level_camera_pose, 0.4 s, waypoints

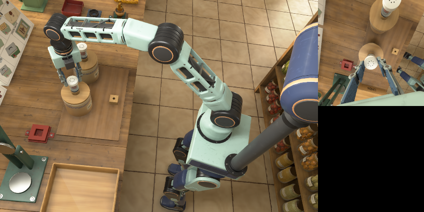R -244 913 629, 0 100 0, 88 0 48, 45. Base. Camera 1147, 11 86 50, 99 -12 0
R439728407500600500588500548045 B500500500

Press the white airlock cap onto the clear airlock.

R439728407500600501587499548063 B499500500
